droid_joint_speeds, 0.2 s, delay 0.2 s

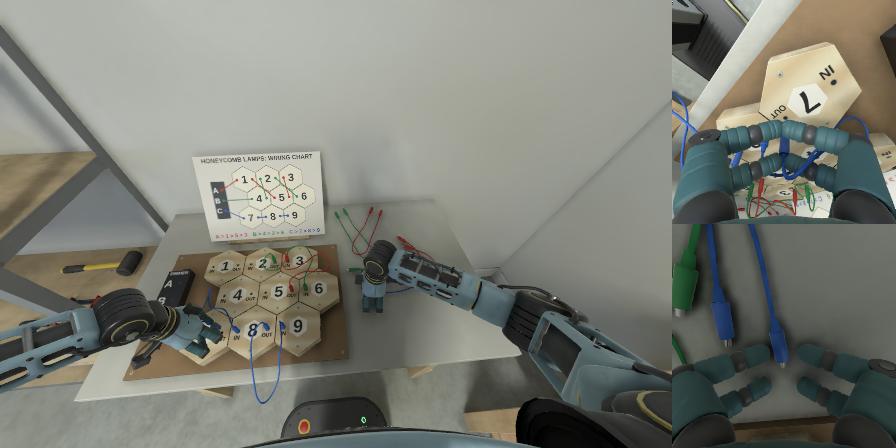R joints 37 34 -67 92 48 -81 -120, 423 -137 -7, 0 2 -100, -99 12 0, 23, tips 19 -20 109, 19 20 109, -19 20 109, -19 -20 109. L joints 78 90 -115 132 -116 50 94, 327 287 86, 16 -18 -97, 70 71 -2, 0, tips 19 4 110, 19 -7 110, -19 -9 109, -19 8 108. Torso joints 774. Base. Head -5 48. Camera 129 -6 673, 67 -6 -74, -9 -100 0

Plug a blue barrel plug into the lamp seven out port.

[0.00, 0.00, 0.00, 0.00, 0.00, 0.00, 0.00, 0.76, 0.000, 0.000, 0.000, 0.000, 0.000, 0.000, 0.000, 0.000, 0.000, 0.000, 0.000, 0.000, 0.00, -0.01, 0.01, 0.00, 0.01, 0.01, 0.00, 1.00, 0.000, 0.000, 0.000, 0.000, 0.000, 0.000, 0.000, 0.000, 0.000, 0.000, 0.000, 0.000, 0.000, 0.000, 0.000, 0.00, 0.00, 0.00]
